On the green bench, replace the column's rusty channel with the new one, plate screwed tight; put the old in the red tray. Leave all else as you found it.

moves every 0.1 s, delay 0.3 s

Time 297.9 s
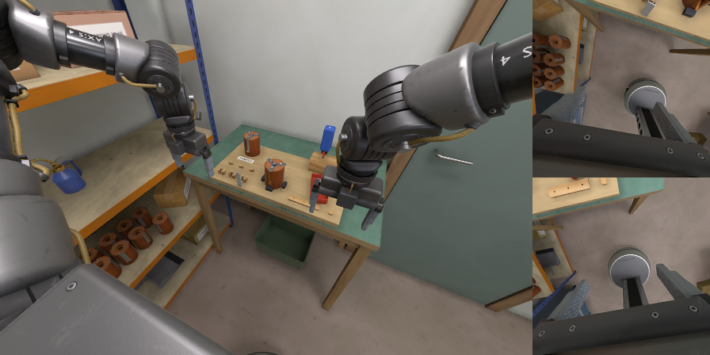C542 R540599321500600500591500459110e569491275 L443601367500600500591500459110e400506329

hold
R500498500 L500497500
R500491500e500492500 L500491500e500492500
R500482500e500483500 L500483500e500483500
R500474499e500475499 L501474499e500475500
R500471499e500473498 L500471499e500473499
R500472499e500474498 L500471499e500473499
R500474500e500475499 L500474500e500475499
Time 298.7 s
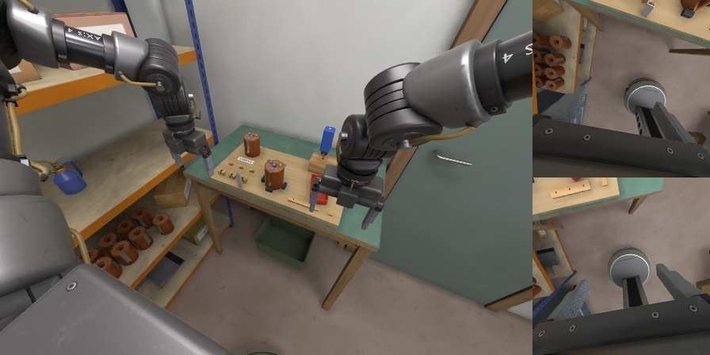C543 R540599321500600500591500459110e569491275 L443600368500600500591500459110e400505329

R500477500e500476500 L500476500e500476500
R500477500e500476500 L500477500e500477501
R501477500e500477501 L500477500e500477501
R500480500e500479502 L501481500e500479502
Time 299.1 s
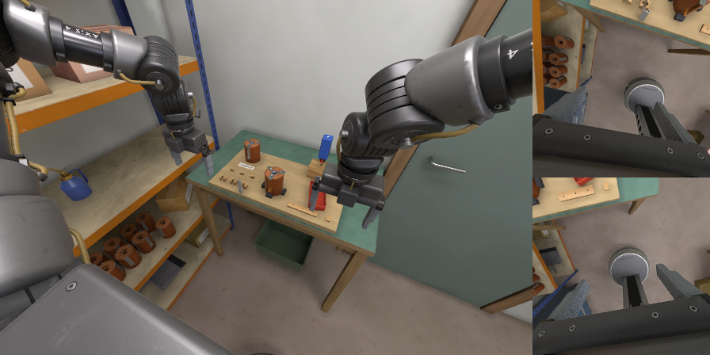C542 R540598321500600500591500459110e569491275 L443599368500600500591500459110e400505329

R500488500e500485503 L501488500e501485502
hold
hold
R500500500
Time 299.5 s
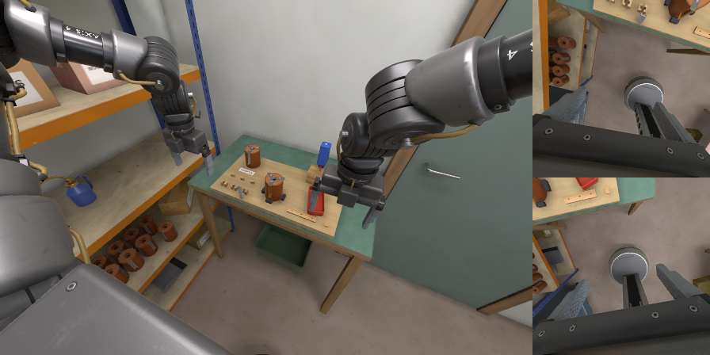C542 R540598321500600500591500459110e569491275 L443600368500600500591500459110e400505329

hold
hold
hold
R501500500500501500500 L500499499
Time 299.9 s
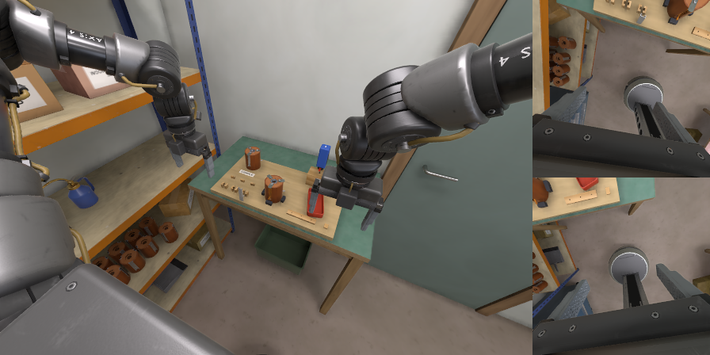C543 R540599321500600500591500459110e569491275 L443601368500600500591500459110e400506329

R501500501500502500500
R500500502501505501500
R500500502501507501500
R500501502501510501500
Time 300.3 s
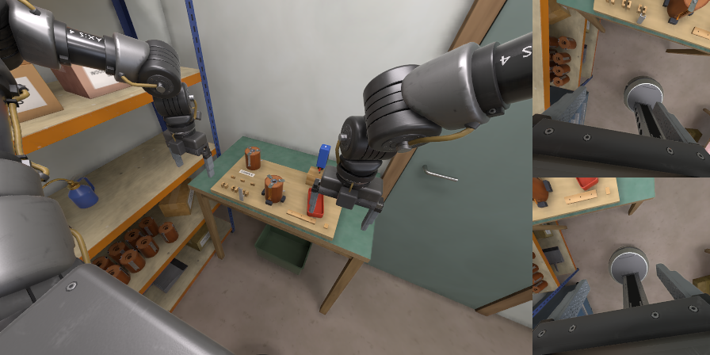C542 R540599321500600500591500458110e569491275 L443601368500600500591500459110e400505330

R501501503501513501500
R501501505502516502500
R501502507502518503500
R501502507502520503500
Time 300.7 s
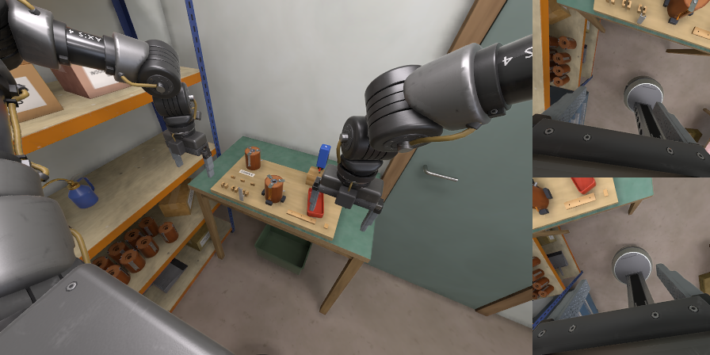C542 R540600322499600501587501451110e570492276 L443601367500600500591500459110e400505329

R501503507501523503500e508505503
R502502508502526503500e508504502
R502502509502528504500e510506503
R502502510502530505500e513507503
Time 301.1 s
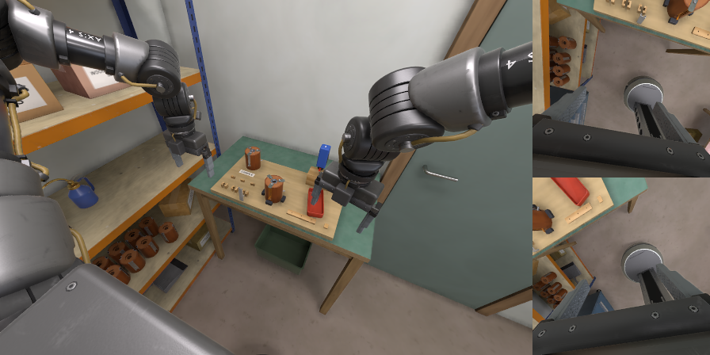C542 R540600324497600503573505432110e574494277 L443601367500600500591500459110e400505329

R503503510501533506500e514509504
R505504511501535506500e515509503
R505505511501537507500e515510504
R506504512501538507500
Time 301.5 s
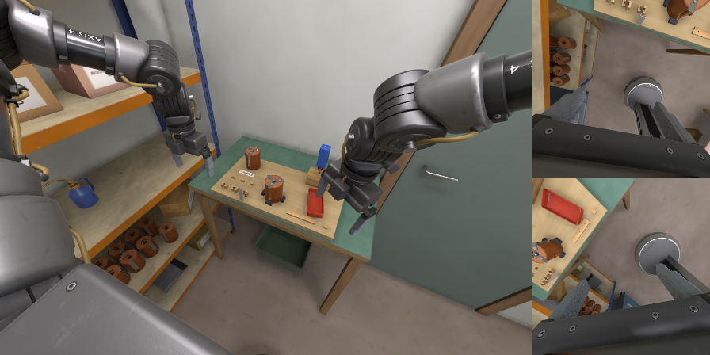C542 R541601328493599508539510409110e579497278 L443601368500600500591500459110e400505330

R506504512500541508500
R507504512500542509500
R509505512499544510500e517513502
R510505513499545510500
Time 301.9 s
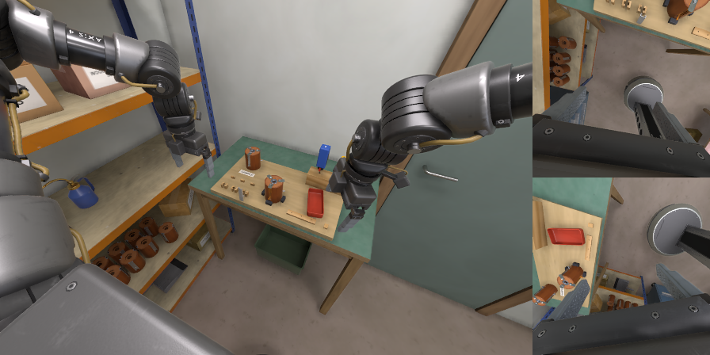C542 R543603332490599513497512401110e583500279 L443601367500600500591500459110e400506329

R512506513499547511500
R512506512499547511500e518515502
R513507512498548512500e518515502
R514507512497548513500e516515501
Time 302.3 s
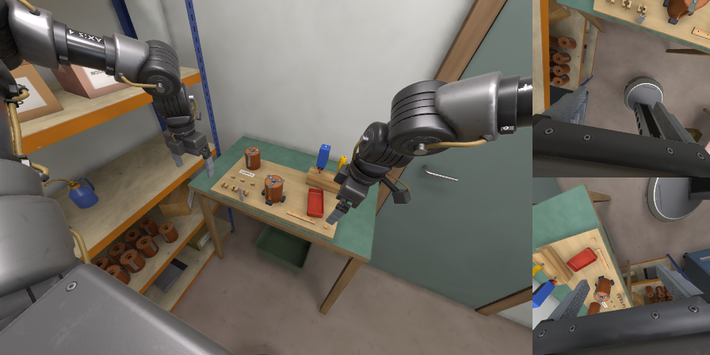C542 R546605337487597518442507419110e590505280 L443601367500600500591500459110e400505329

R516508512497550514500e518517501
R517509511497550514500e518517500
R518508511497550514500e518517500
R519510509497550515500e518518499
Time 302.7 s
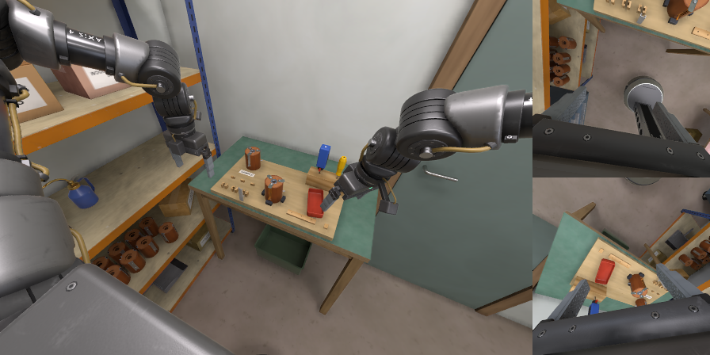C542 R551607341485596525405494468110e597511281 L443601368500600500591500459110e400506330

R520509509497550515500e518518498
R521510508498549515500e517518498
R522510508498549515500e517518497
R522511506498548516500e516518497
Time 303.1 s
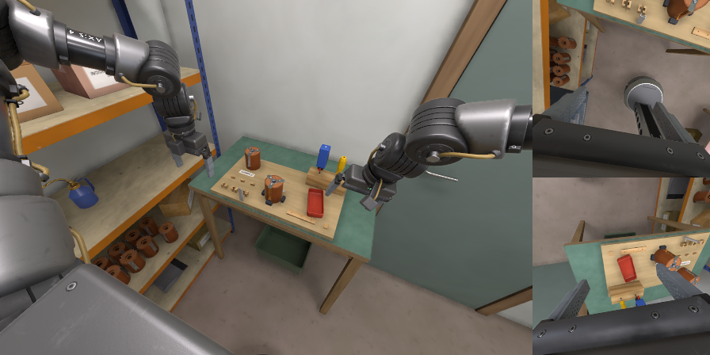C542 R558611346486594531412473540110e605520281 L443601367500600500591500459110e400506329

R523512505497548516500e516518496
R524512504498547516500e515517496
R524511504498545515500e514517496
R523511503499544515500e514516495
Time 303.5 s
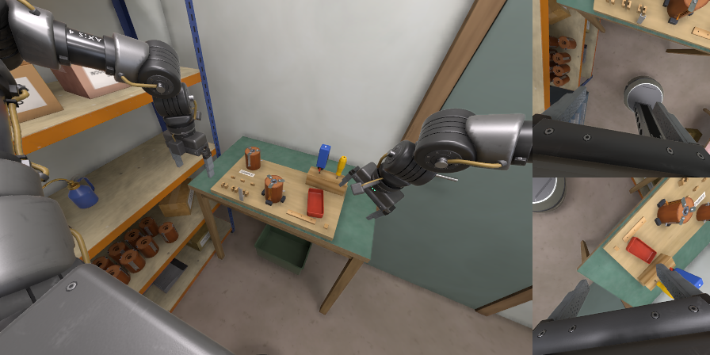C542 R566615349488592536453463580110e610525280 L443601367500600500591500459110e400505329

R523511501499543515500e513516495
R523512500499541514500e512515495
R522512500499539514500e511514495
R522512499500538513500
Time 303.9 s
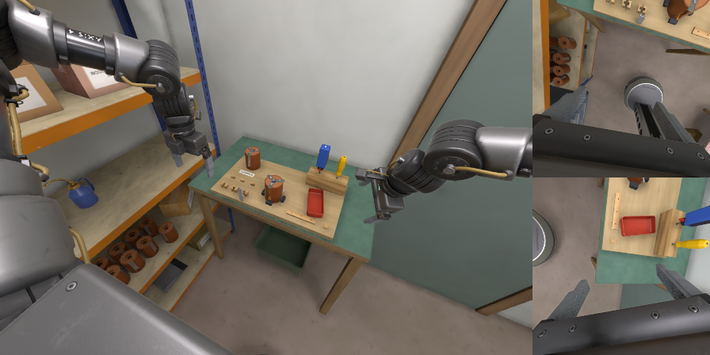C542 R575619350493592540515462591110e615531279 L443601367500600500591500459110e400505329

R521511499500536512500
R521510498500534511500
R520510497500532511500e509513495
R518509497501530510500e508511495
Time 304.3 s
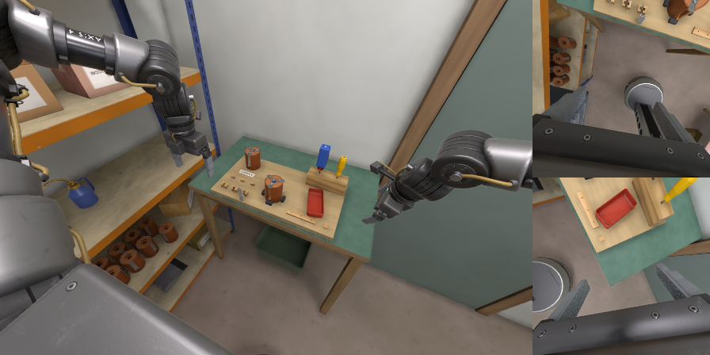C542 R583624350497591541565470570110e620537276 L443601367500600500591500459110e400505329

R517509496501527509500e507508495
R516508496501525508500e507507494
R514507497501523508500
R513507497501520507500
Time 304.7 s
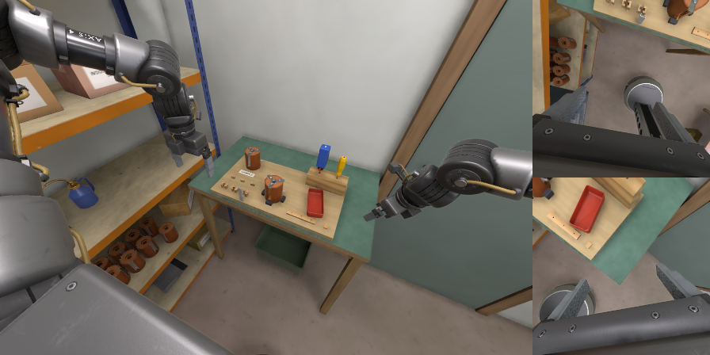C542 R591628349502591542592482535110e624542274 L443601368500600500591500459110e400506329

R511506497501517506500
R510505497501514504500
R508504498501512504500
R506503498501509503500
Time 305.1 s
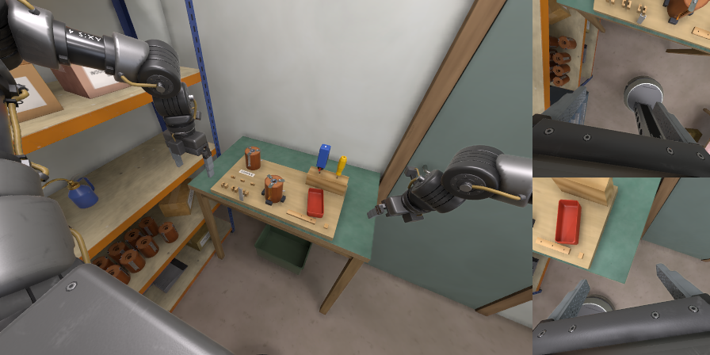C542 R596630348506591542600492505110e626545273 L443601367500600500591500459110e400505329

R504502499501507502500
R502501499500504501500
Re498497502
hold
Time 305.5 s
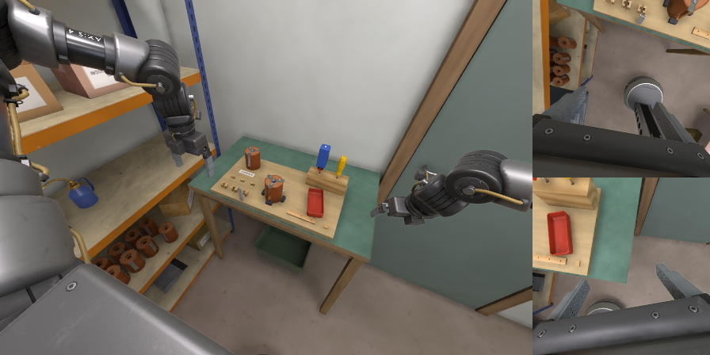C542 R600632347507591542599497488110e628548271 L443601368500600500591500459110e400505329

hold
hold
hold
L499500500
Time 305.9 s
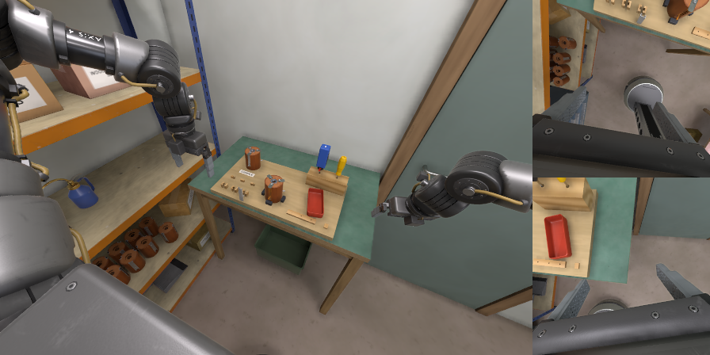C542 R600633347508591542599498484110e627547272 L443601367500600500591500459110e400505329

L495500501501500499500
L490500503502499499500
L484501504503498498500
L479502505504498498500e480504490
L474504505504498496500e474507486
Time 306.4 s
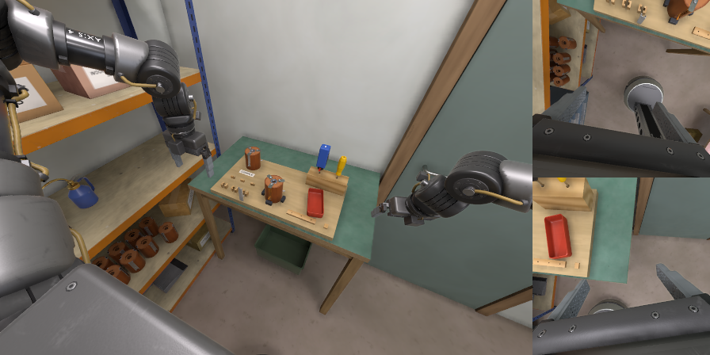C542 R600633347508591542599498484110e627547272 L442601368500600500591500458110e399506329

L471505505505498496500e470509483
L468509504506498495500e464515481
L466513503507498495500e462520480
L467518501507498494500e460526478
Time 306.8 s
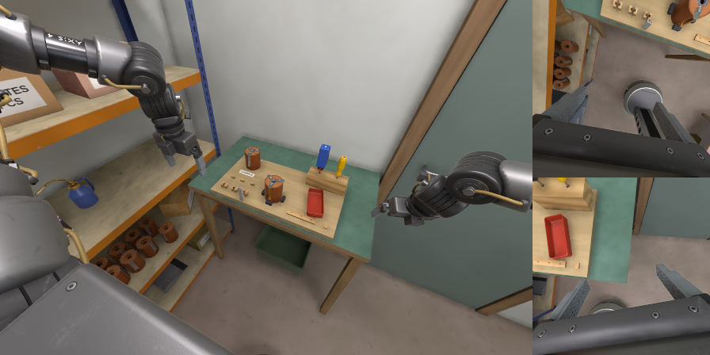C542 R600633347508591542599498484110e627547271 L435602370503600505592499461110e392507326

L469523499507498493500e460532477
L474528497507499492500e462538477
L480534496507499492500
L489538497508498492500
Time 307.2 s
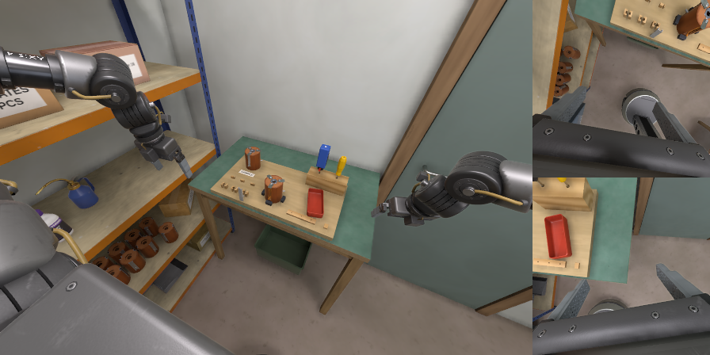C542 R600633347508591542599498484110e627548272 L423606371510599513593495463110e378515318

L497539500508497492500
L505538505509495493500e479561487
L513536509510494494500e488563493
L525534512510494494500e496566499
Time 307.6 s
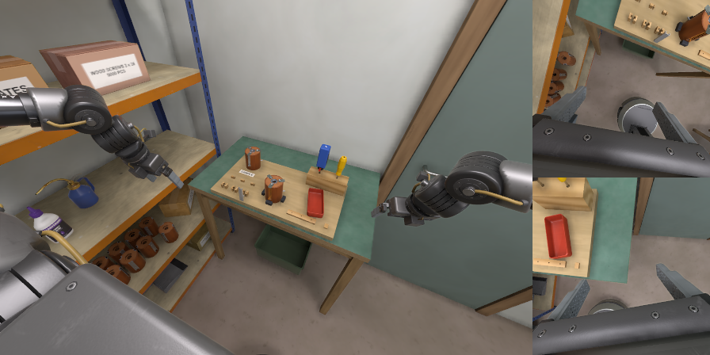C542 R600633347508591542599498484110e628547272 L415620370522595524593488464110e361537308

L537532514510496494500e505565506
L549527516510497495500e515565514
L559521518510498495500e524561521
L569516518509499495500e533555528
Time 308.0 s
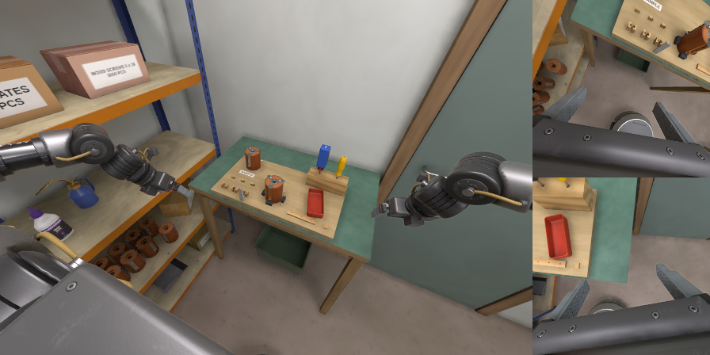C542 R600633347508591542599498484110e628548272 L419633373527589535594484468110e358556306

L580516514508499495500e543551534
L592518504505501494500e553546538
L604522491501504493500e561543539
L609521479499507494500e567534540
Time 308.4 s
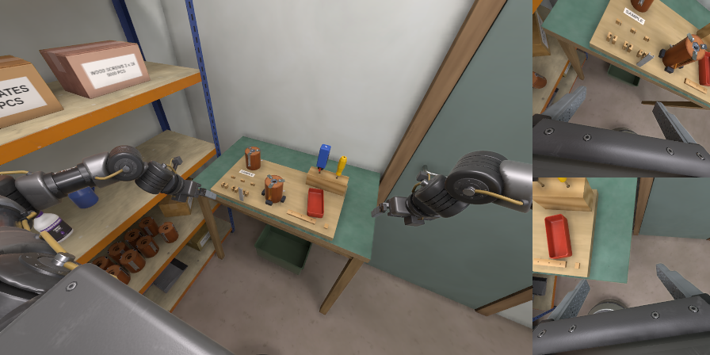C542 R600633347508591542599498484110e628547272 L440642379532582547593481469110e366579313

L608516471500509495500e571524538
L603509467502510497500e573514536
L595503465504511499500e573506532
L588498463506512500500e574498529
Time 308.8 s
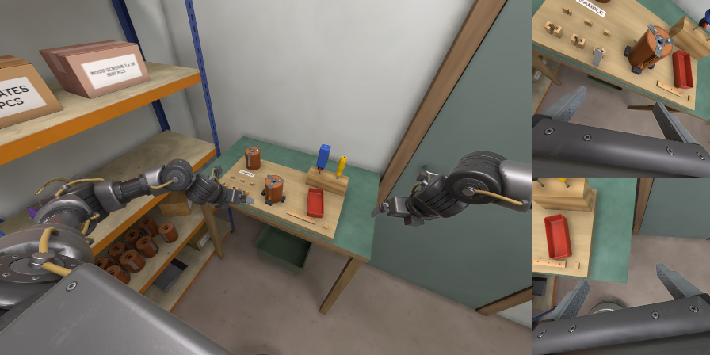C543 R600633347508591542599498484110e628548271 L477650377540578548590475465110e388596328

L578495463507512501500e572491524
L568493465509511502500e569485521
L560491467510511502500e565480517
L550491471512510503500e560478513
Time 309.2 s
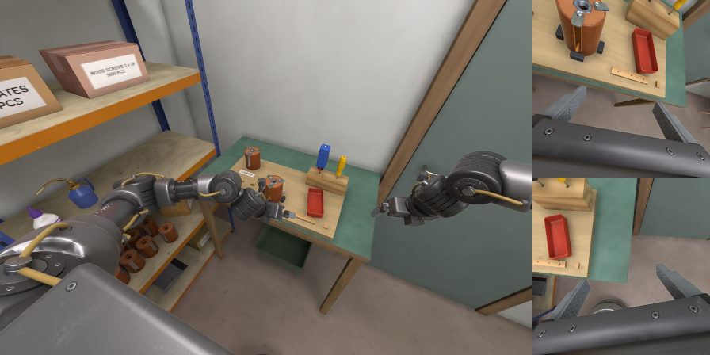C542 R600633347508591542599498484110e627547272 L514652365548575545584475451110e416599341

L543490474512510503500e556476509
L536490478512509503500e551476505
L529491483511507502500e543477503
L524492486511506502500e539478502
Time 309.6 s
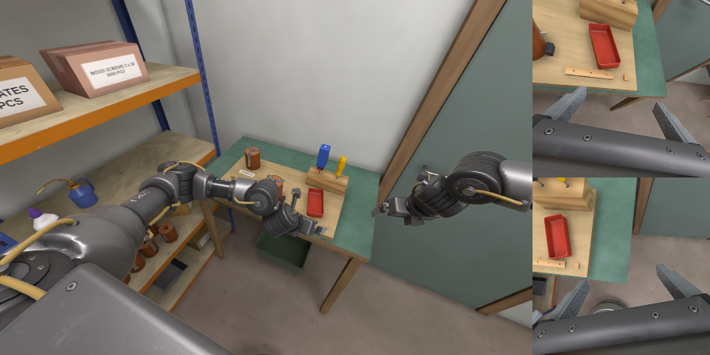C542 R600633347508591542599498484110e627547272 L538649352553570548576485437110e441593347

L518493489510506501500e531479500
L514494491508505501500e525483499
L510495494506504501500e519486498
L507496496505502501500e516491498
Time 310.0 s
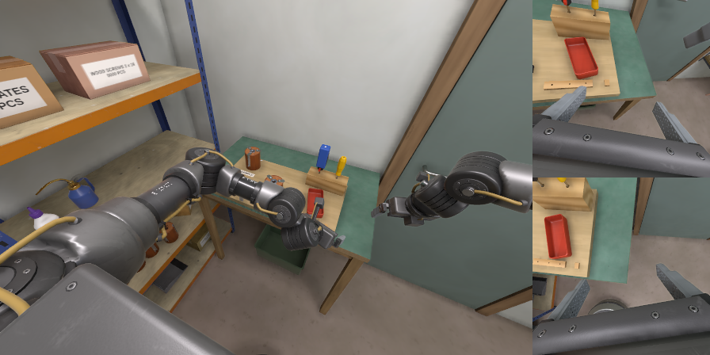C542 R600633347508591542599498484110e627548272 L550646345556564553570498428110e459584349

L504497498
hold
L500500500500500500500
hold
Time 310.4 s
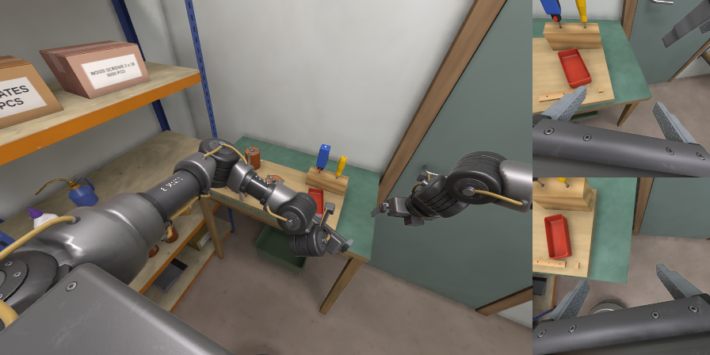C542 R600633347508591542599498484110e627548272 L555643343558559556566506425110e468578348

hold
hold
B500500499
B500500495
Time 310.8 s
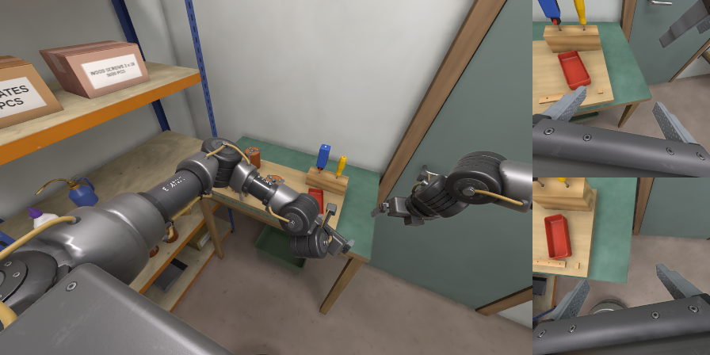C542 R600633347508591542599498484110e627548272 L555643342558559556566507425110e468578348

B500500489
B500500482
L501499499 B500500475
R502500499 L502499498 B500500469
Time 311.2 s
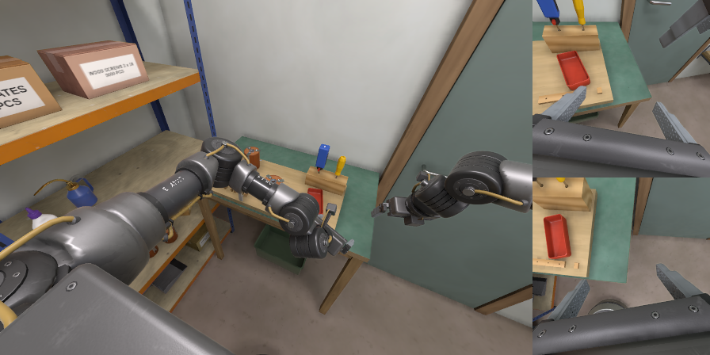C543 R600633347508591542599498484110e627547272 L555643342558559556566507425110e468578348

B500500462
L501500499 B500500457
B500500451
R500500499 L500500500500501500500 B500500446
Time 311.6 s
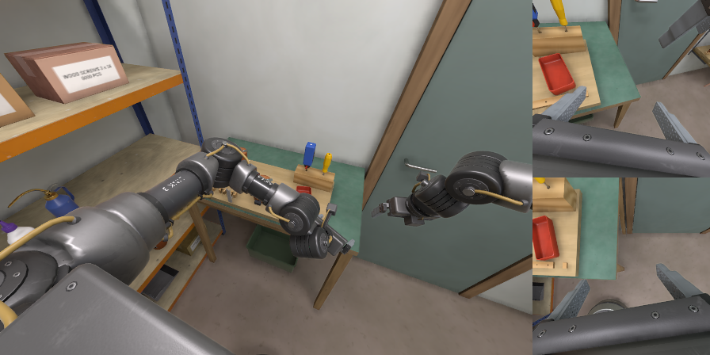C543 R600633347508591542599498484110e627547273 L556643342558559556566507425110e467578348

B500500441
R501499498 L501500499 B500500437
B500500432
B500500427
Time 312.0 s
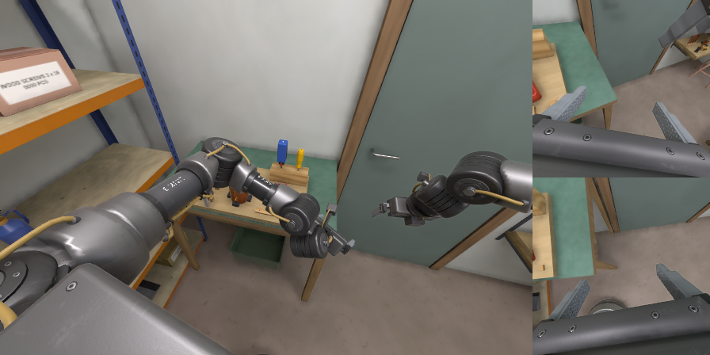C543 R601633347508591542599498484110e627548274 L556643342558559555565507424110e466578347

B500500425
R500500499 B500500421
L500499499 B500500417
B500500416
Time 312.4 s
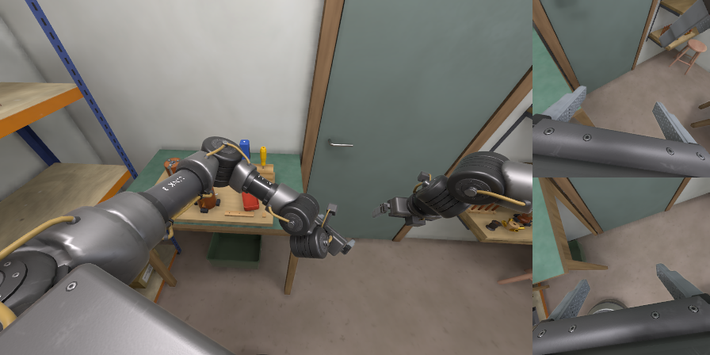C543 R601633347508591542599498484110e626547275 L556643342558559555565507424110e465577347

B500500414
L500500499 B500500413
B500500410
B500500410
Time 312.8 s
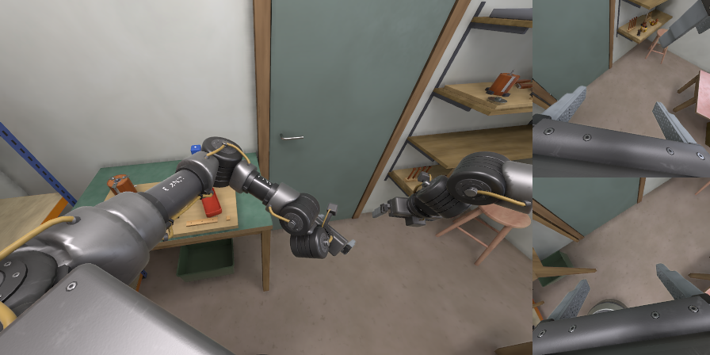C543 R601633347508591542599498484110e626547275 L556643342558559555565507424110e464578347

B500500410
B500500412
B500500413
B500500413
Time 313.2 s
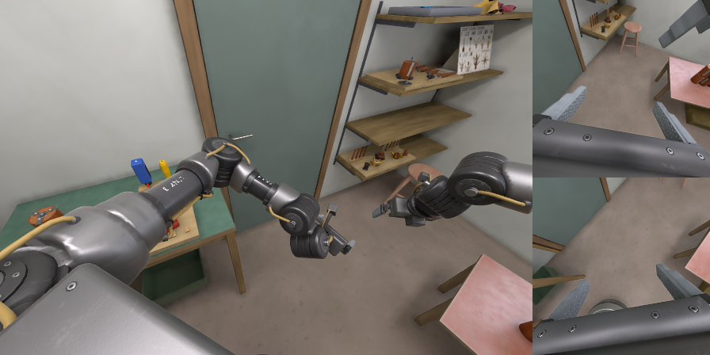C543 R601633347508591542599498484110e626548275 L556643342558559555565507424110e464578347

B500500415
B500500417
B500500421
B500500424
